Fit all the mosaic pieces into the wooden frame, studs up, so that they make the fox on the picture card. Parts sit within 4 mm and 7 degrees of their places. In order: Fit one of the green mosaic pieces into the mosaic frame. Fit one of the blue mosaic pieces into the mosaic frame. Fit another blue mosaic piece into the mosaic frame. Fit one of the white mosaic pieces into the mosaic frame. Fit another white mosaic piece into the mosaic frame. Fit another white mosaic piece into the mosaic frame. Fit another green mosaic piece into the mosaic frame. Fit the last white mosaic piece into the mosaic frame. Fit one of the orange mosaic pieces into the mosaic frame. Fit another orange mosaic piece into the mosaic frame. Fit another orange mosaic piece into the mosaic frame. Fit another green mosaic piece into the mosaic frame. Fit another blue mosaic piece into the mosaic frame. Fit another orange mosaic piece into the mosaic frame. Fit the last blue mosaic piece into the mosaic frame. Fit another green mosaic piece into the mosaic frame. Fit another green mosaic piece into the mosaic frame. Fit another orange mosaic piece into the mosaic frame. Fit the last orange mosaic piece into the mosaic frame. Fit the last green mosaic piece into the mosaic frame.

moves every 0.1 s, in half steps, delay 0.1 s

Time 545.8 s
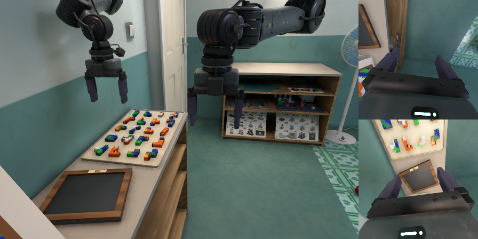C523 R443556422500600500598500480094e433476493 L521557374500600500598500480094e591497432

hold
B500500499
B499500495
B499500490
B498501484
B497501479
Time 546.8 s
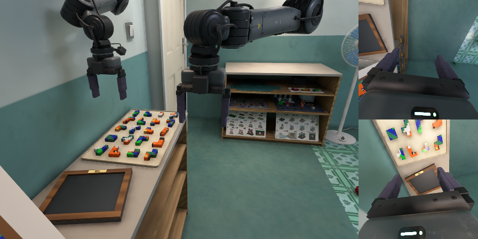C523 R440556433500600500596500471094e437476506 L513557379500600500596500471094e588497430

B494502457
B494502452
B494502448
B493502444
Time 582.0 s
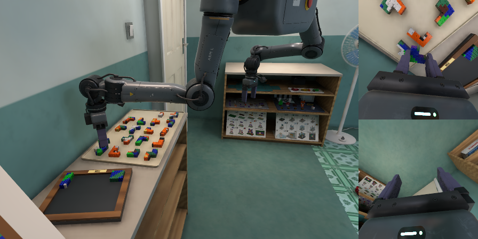C523 R605613583500600500428500431094e670533550 L426602432500600500536500407041e517555434

L469500384500530500500
L467500390500528500500
L471504399497526501500
L478506422497522501500
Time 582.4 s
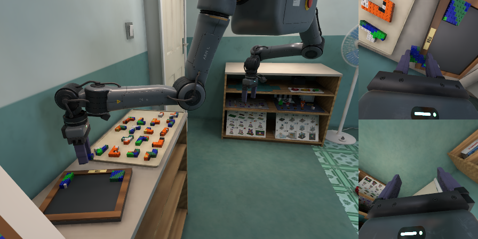C523 R605613583500600500428500431094e670533550 L418603407500600501515501401041e507553430

L486508447500516500500
L493510474
L498510492499502502500
L501508498
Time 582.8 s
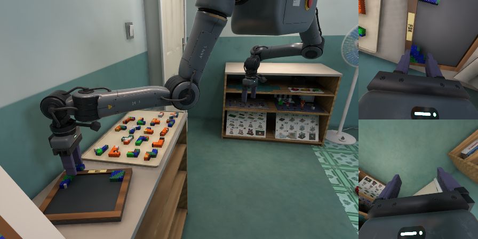C523 R605613582500600500428500431094e670533550 L416604397500600500505500400041e502551424

L500506500
hold
hold
hold
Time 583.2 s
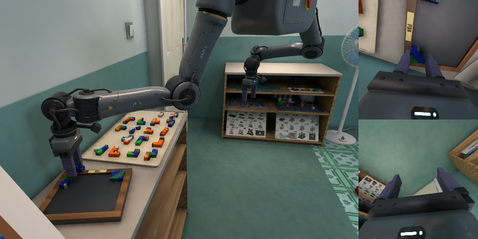C523 R605613583500600500428500431094e669533550 L416605397500600500504500400041e502551424

L502500501
hold
L501506498
L501514498
L503516499
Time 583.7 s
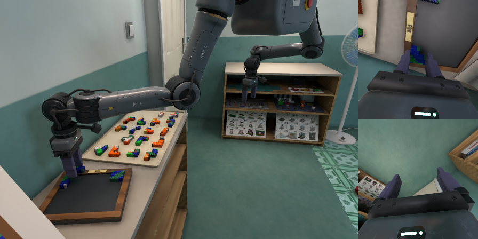C523 R605613583500600500428500431094e669533550 L416606397500600500505500400041e502551424

L502514501
L500514500
L500514500
L497512501
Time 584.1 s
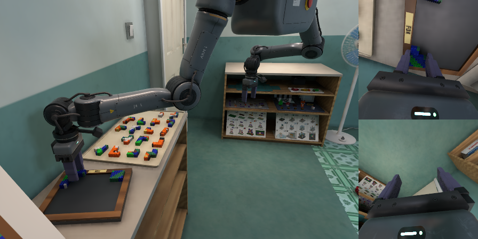C523 R605613583500600500428500431094e669533550 L416610397500600500505500400041e502551423

L496510502
L498508503
hold
L500502500
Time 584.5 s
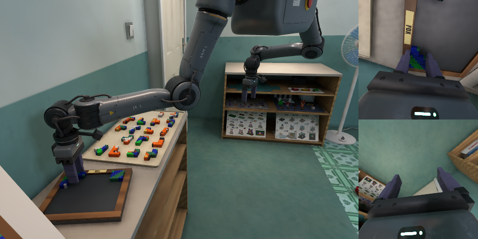C523 R605613583500600500428500431094e669533550 L416612397500600500505500400041e502551423

hold
hold
L500500500500500500510
L500500500500500500505
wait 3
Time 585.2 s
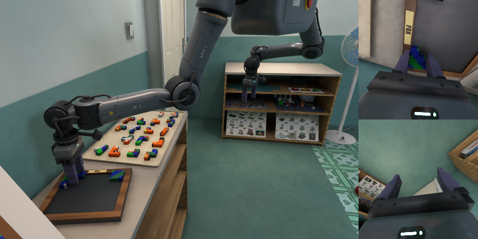C523 R605613583500600500428500431094e669533550 L416612397500600500505500400050e502551423

hold
hold
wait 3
L500482500
L501464503500500500486
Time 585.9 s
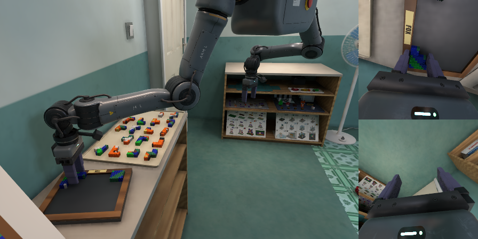C523 R605613583500600500428500431094e669533550 L416612397500600500505500400046e502551423

L507462516500496500500
L515468533500492500500
L528476565500484500500
L539486593501476498500
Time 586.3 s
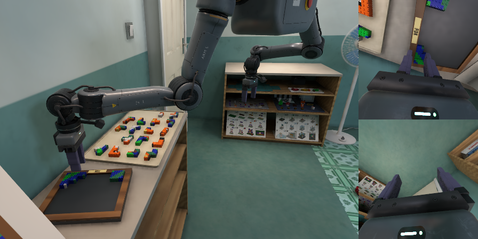C523 R605613582500600500428500431094e669533550 L418603403499600500509500400032e504552426

L545494609501472498500
L548498612500470500500
L549502613500470500500
L549502613501472498500
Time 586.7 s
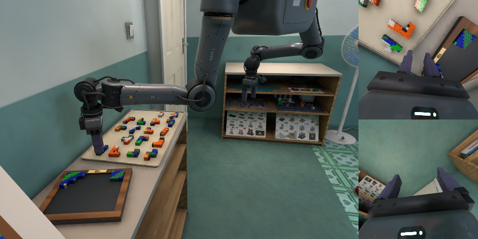C523 R605613583500600500428500431094e669533550 L428602427499600500531500405032e517555432

L548500615501472498500
L546500616500470500500
L547502614500470500500
L548502612503472499500
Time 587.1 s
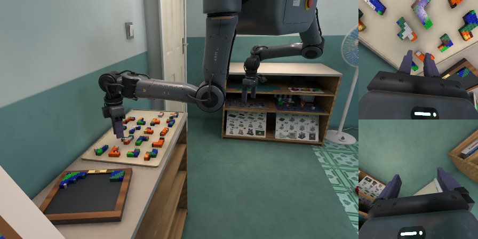C523 R605613583500600500428500431094e669533550 L439602453500600499552499414032e526556432

L547500614503472499500e507502507
L547500614500470500500e497500508
L547498614500470500500e487500509
L547500614503472499500e479498515
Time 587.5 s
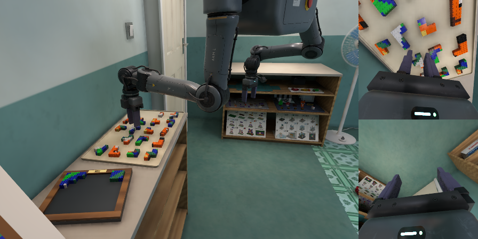C523 R605613583500600500428500431094e669533550 L450602478500600499570499428032e528557432

L547500614503472499500e475498525
L546498616500470500500e473496535
L546500616500470500500e472494544
L547502614503472499500e474492552
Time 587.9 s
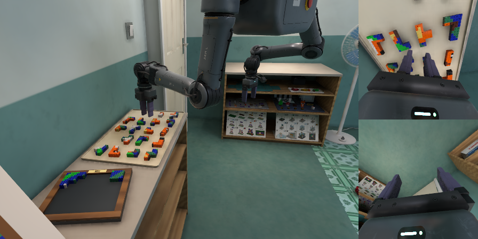C523 R605613583500600500428500431094e669533550 L461602504500600499584500446032e522556437

L545504609503472499500e480490558
L542508599500474500500e487488563
L532514577500480500500
L522518552500486500500
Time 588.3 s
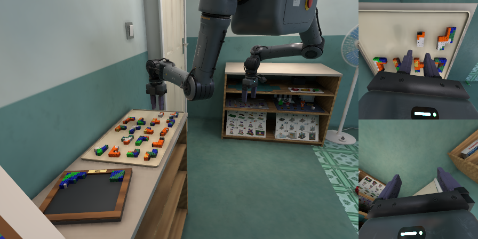C523 R605613583500600500428500431094e669533550 L471604527500600500593500464032e517554450

L513522525500492500500
L502520508
L500514500
L500508500503500499500
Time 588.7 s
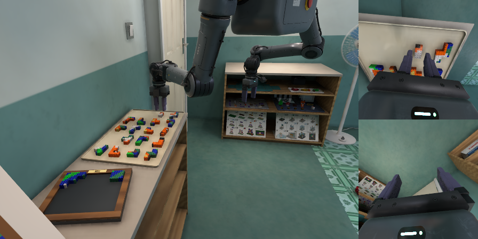C523 R605613583500600500428500431094e669533550 L473608532500600499595500469032e517552456

hold
L500500500500500500500
hold
hold
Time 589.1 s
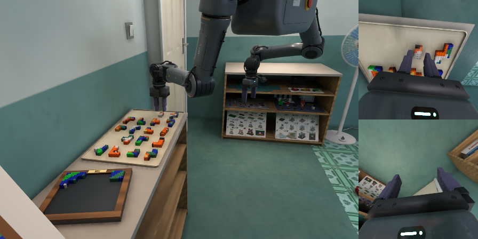C523 R605613583500600500428500431094e669533550 L473609532500600500595500470032e518552456

L501510498500494500500
L501520498500490500500
L501524498
L501522498500496500500
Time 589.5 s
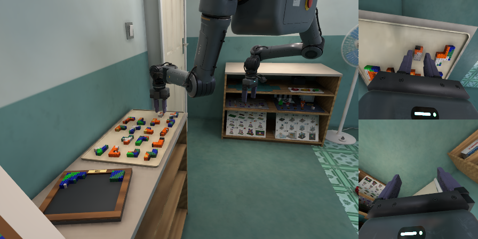C523 R605613583500600500428500431094e669533550 L473612532500600500597500474032e519552456

L500516500
L500508500
hold
hold
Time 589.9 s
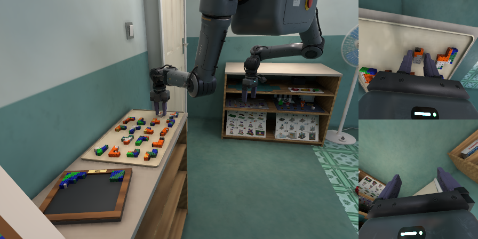C523 R605613583500600500428500431094e669533550 L473615532500600500597500475032e520552457

L500500500500500500478
hold
hold
hold
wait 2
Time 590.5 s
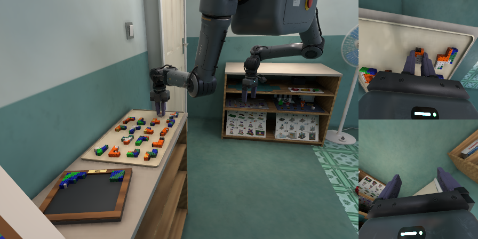C523 R605613583500600500428500431094e669533550 L473615532500600500597500475020e520552457

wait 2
L500482500
L497464498
L487460487
L476466471
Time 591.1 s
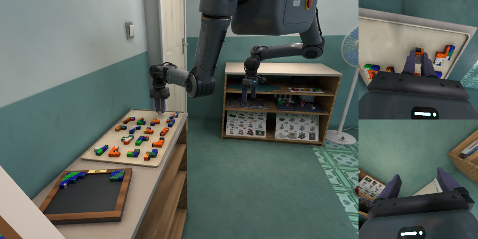C523 R605613583500600500428500431094e669533550 L472609532500600500597500475020e519553456

L456480442
L437490416500502500500
L428496401500508500500
L428498396500520500500
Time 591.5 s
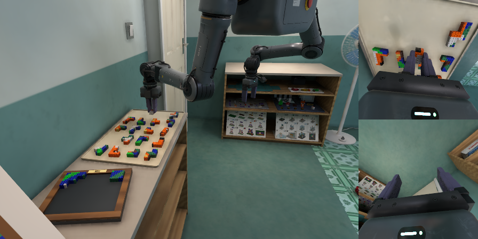C523 R605613583500600500428500431094e669533550 L461605517500600501596500473020e517554449

L431500395499542502500
L435502396499560502500
L439500394498570499500
L443500391498574499500
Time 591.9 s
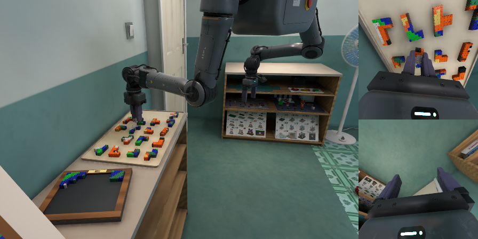C523 R605613583500600500428500431094e670533550 L446605493500600501581500441020e518555441

L447500392499574502500
L450500391499574502500
L455500391500574500500
L457500391500574500500
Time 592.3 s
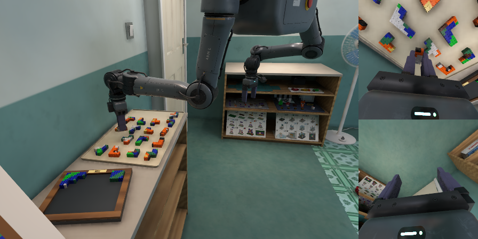C523 R605613583500600500428500431094e670533550 L434605469500600500535500406020e519556438

L462500391499574502500
L466500389499576502500
L470500387498576499500
L472500386498574499500
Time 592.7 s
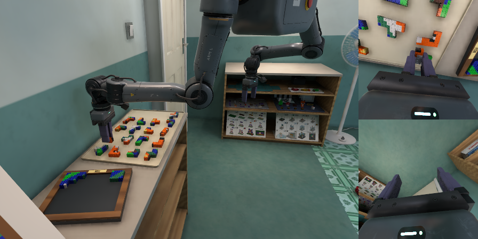C523 R605613583500600500428500431094e670533550 L426605444500600500478500403020e516555438

L477500386500574500500
L481500387499574502500
L485498384499574502500
L488498384500574500500
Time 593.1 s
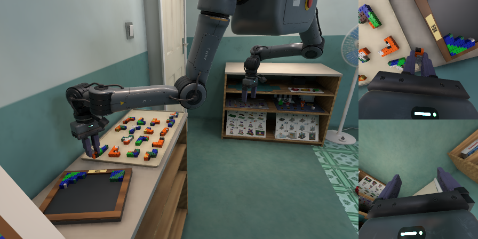C523 R605613583500600500428500431094e670533550 L421605418500600500428500430020e508553434

L491500386498574499500e454480450
L496500394497570501500e460478440
L499500412500558500500e472480447
L503500436500544500500e482484458
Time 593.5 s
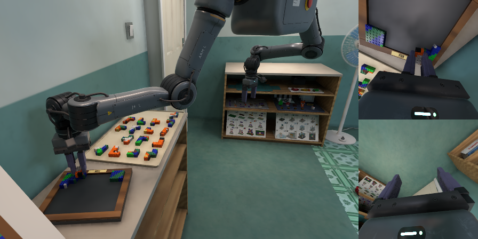C523 R605613582500600500428500431094e670533550 L419605394500600500402500478020e499549423

L502500463500526500500
L501500484500512500500
hold
hold
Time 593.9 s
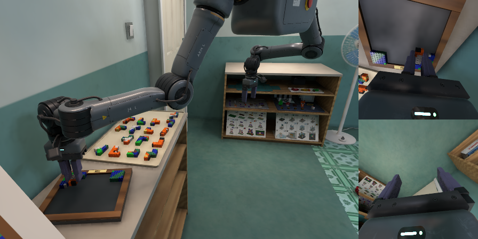C523 R605613583500600500428500431094e670533550 L420605387500600500400500496020e496547416

hold
hold
L500508500
L500514500
L501516498
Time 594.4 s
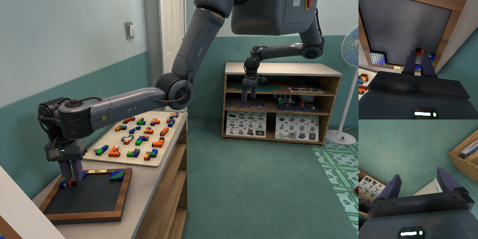C523 R605613583500600500428500431094e669533550 L420607387500600500400500496020e496547416

L500514500
L499514502
L500516500
L501514498
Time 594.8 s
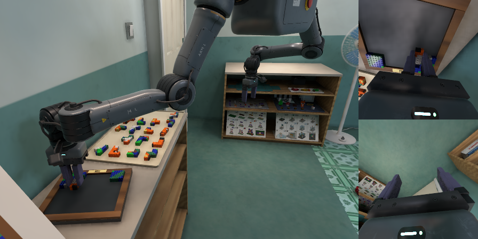C523 R605613583500600500428500431094e669533550 L420610387500600500400500496020e497547413

L500508500
L499506502
L500504500
hold
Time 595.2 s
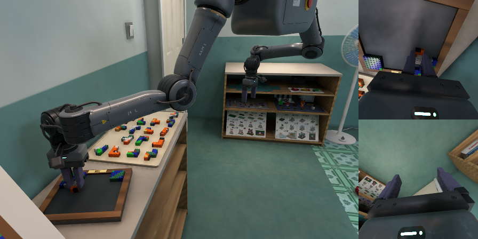C523 R605613583500600500428500431094e669533550 L420612387500600500400500496020e498547411

hold
L500500500
hold
L500500500500500500510
L500500500500500500505
hold
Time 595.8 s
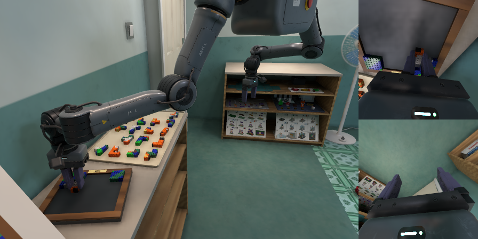C523 R605613583500600500428500431094e669533550 L420612387500600500400500496020e498547411

hold
hold
hold
hold
